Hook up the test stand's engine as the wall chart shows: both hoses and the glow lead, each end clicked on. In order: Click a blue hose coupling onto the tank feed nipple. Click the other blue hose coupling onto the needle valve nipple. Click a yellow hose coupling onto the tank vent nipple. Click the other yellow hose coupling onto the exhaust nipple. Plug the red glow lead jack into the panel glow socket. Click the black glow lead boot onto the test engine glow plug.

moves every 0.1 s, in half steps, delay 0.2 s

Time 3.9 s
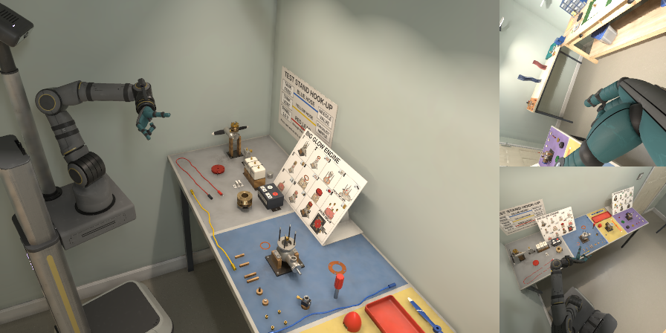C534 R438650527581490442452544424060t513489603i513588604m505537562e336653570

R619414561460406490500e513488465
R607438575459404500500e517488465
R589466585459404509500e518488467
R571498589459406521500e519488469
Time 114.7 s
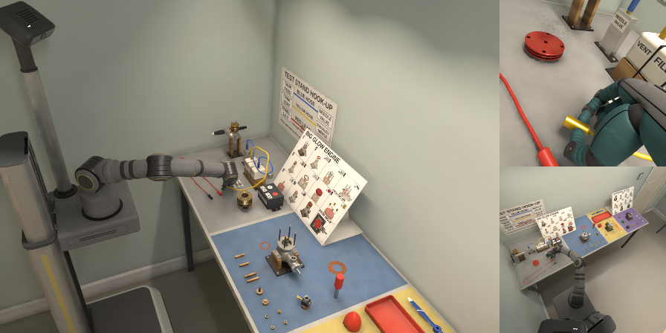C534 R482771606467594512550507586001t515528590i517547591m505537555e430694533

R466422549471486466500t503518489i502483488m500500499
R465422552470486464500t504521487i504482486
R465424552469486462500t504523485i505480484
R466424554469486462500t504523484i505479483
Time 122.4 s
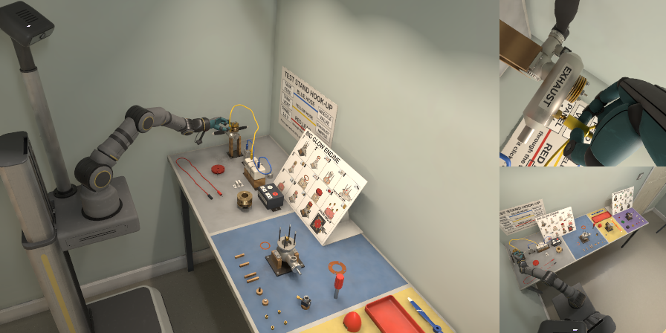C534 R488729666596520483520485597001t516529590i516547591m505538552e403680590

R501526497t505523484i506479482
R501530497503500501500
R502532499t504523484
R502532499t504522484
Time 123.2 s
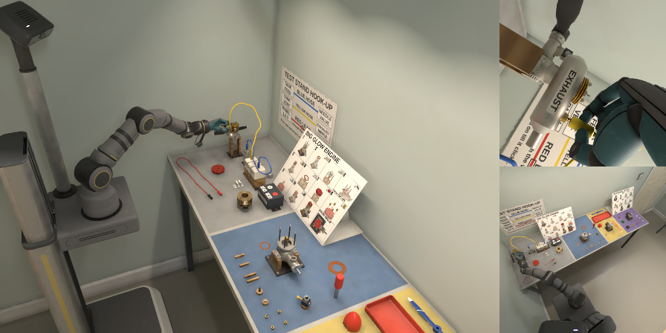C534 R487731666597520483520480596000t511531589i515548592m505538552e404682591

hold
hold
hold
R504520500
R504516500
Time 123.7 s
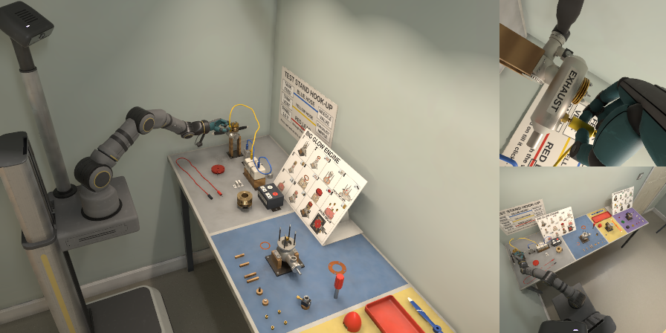C534 R487731666597520483520480596000t511531589i515548592m505538552e404682591

R507516501
R507516501
R507518501
R506520499
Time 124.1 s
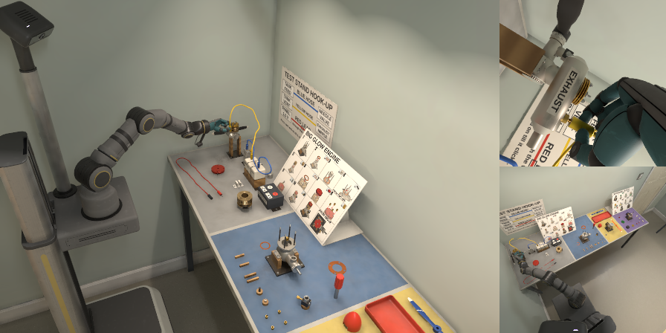C534 R488731666597520483520481596000t511531589i515548592m505538552e404682591

R506522499
R506524499
hold
hold
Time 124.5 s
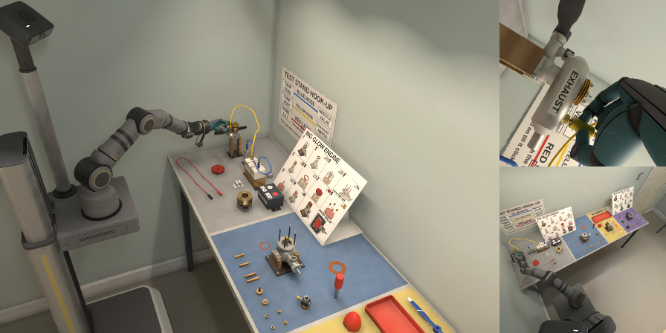C534 R488732666597520484520481596000t510531589i515548592m505538552e404683591

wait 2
R503508498
R503502498
R503496498
R503492498t506517490i504482488
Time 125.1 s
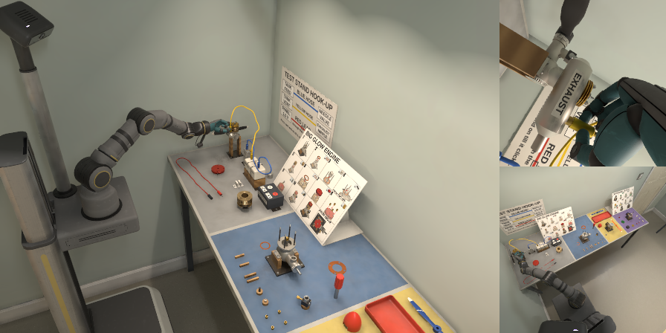C534 R488732666597520483520481596000t510531589i515548592m505538552e404683591

Rt501506497i501493497
Rt499500500i500501500
Rt499499499
Rt500499500i500502500
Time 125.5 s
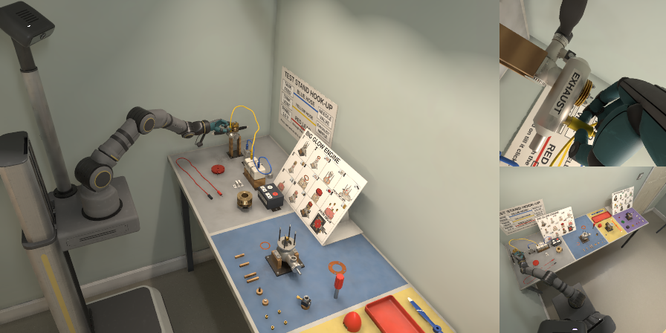C534 R488732666596521483520482596000t511530589i515548592m505538552e404682591

Rt500498500i500502500
Rt500495500i499506500m500500502
Rt501489501i498511499m500499505
Rt503492502i499509500m500499507
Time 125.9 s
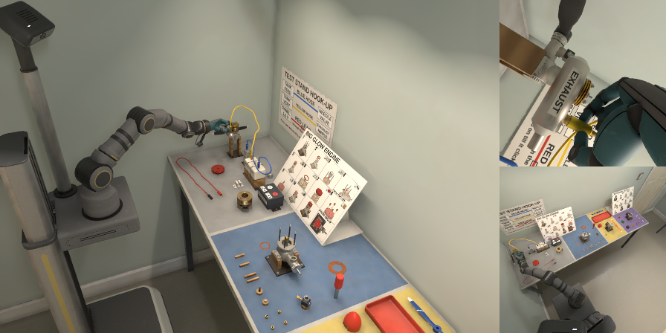C534 R488731666596520483520482596003t510528589i515550592m505538552e404682591

Rt503496501i499505500m500499506
R495498498m500500505
R476490502i500499500
R451480507t501500500m500500502
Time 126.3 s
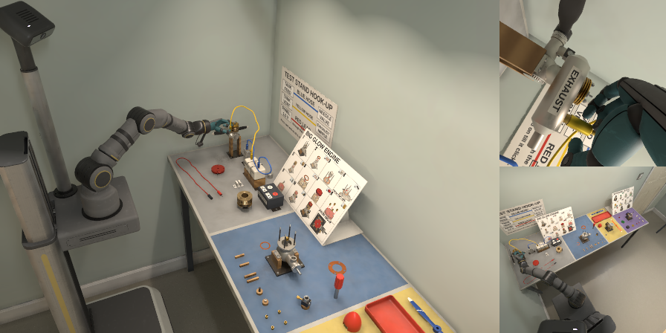C534 R488731666596520483520482596016t513519591i514560592m505536559e404682591

R427472504493494504500
R418470498485490506500m500500501
R426478482475484509500
R440490467467478511500
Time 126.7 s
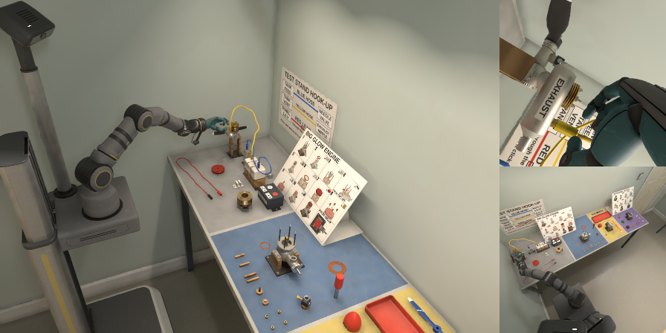C534 R482729667597521484520482596015t514520590i514559592m505536562e401678590

R453496458463474512500
R457500453460472511500
R457500453458472512500
R456502451458472512500
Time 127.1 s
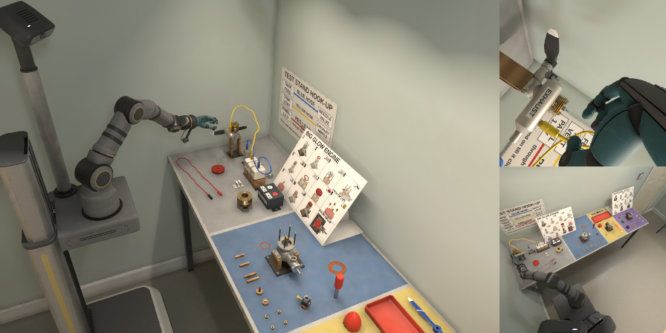C534 R471726664597524491509499600015t514520590i514559592m505536562e396667584

R457500448462470514500
R453500446463470516500
R451500442465468520500
R449500442465468520500
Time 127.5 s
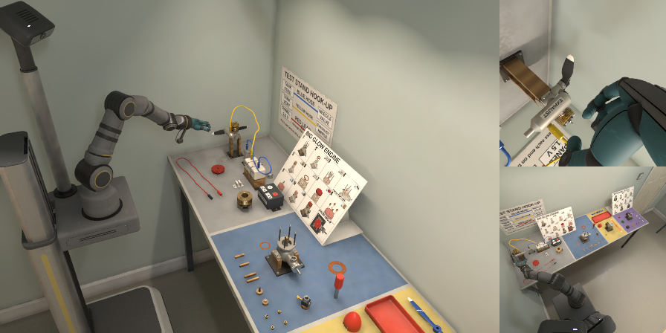C534 R463727657596529501492522597015t514520590i514559592m505536562e391659575

R448500440466468521500
R448500440468466520500
R446500441472464523500
R447500438475464525500
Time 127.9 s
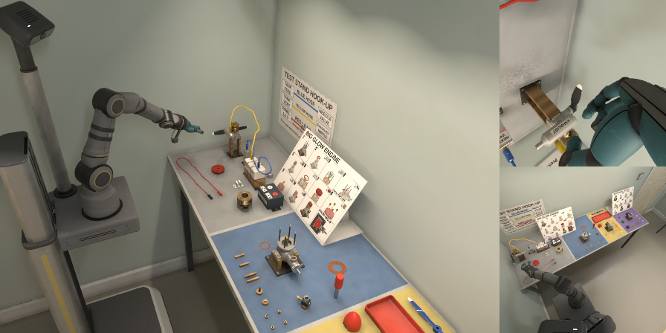C534 R455727648591540511472539588015t514520590i514559592m505536562e385652566

R451502441478468526500
R456502447479470523500
R465502458480476518500
R475500468485482513500
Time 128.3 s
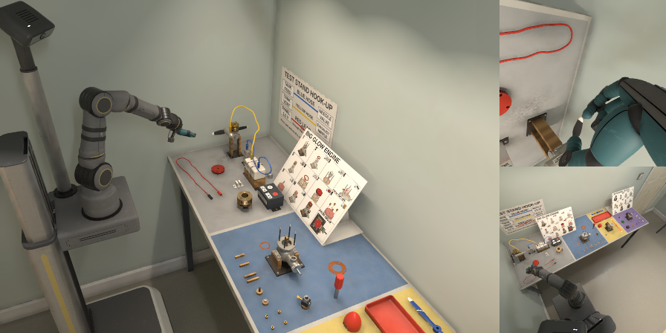C534 R445727639582553522450546574015t514520590i514559592m505536562e377649559

R486500480491490508500
hold
hold
hold
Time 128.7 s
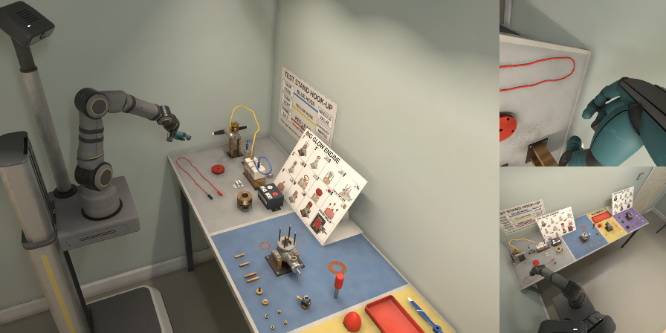C534 R440728633574562526438547563015t514520590i514559592m505536562e376648555

hold
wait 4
B503498500
B512492500
B524484500
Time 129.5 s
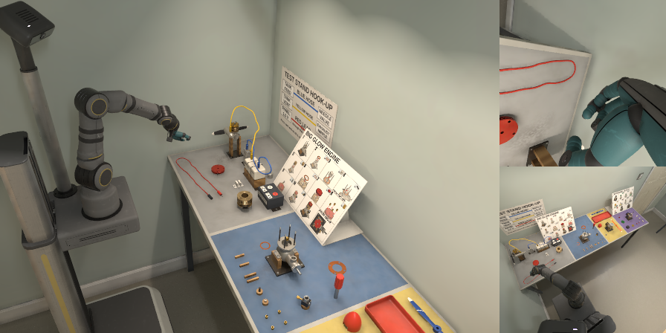C534 R440728633573563526438547562015t514520590i514559592m505536562e376648555

B536476500
B544470499
B549467499
B549467500
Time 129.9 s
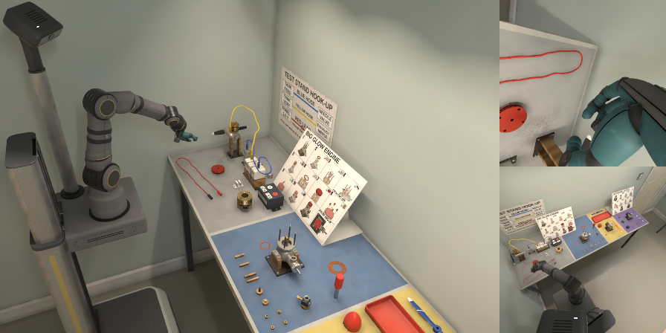C534 R450728631574562526438547562015t514520590i514559592m505536562e387648554

B545470500
B538475500
B528482500
B515490500
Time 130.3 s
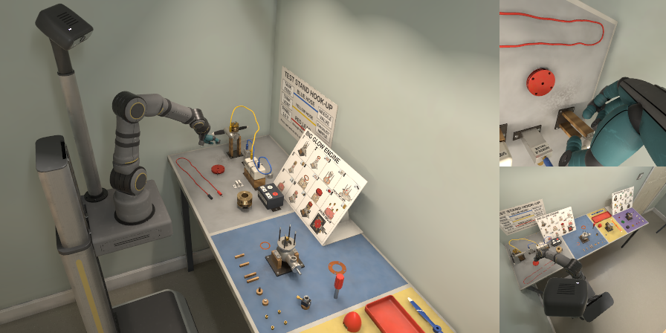C534 R475728627573563526438547562015t514520590i514559592m505536562e410648549

hold
hold
hold
hold
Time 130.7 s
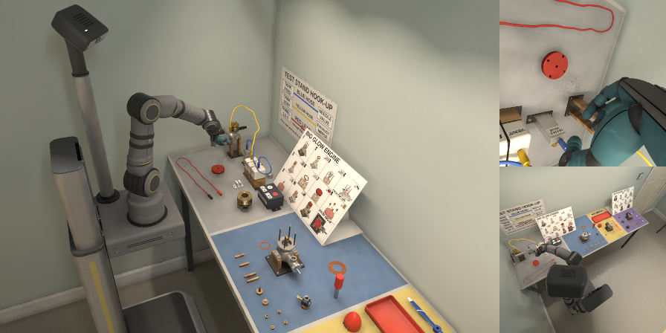C534 R484728625573563526438547562015t514520590i514559592m505536562e420648548

hold
R498508492496494505500
R496516484490488510500
R492526474481482515500
